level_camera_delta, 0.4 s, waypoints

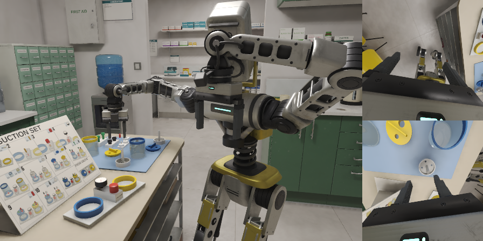R -301 366 1144, 0 100 0, 99 0 12, 56. L 89 188 634, 0 100 0, -67 0 74, 110. Base. Camera 520, 0 25 97, 100 1 0

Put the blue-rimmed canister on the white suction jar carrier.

R500500500 L500500500 B503500486
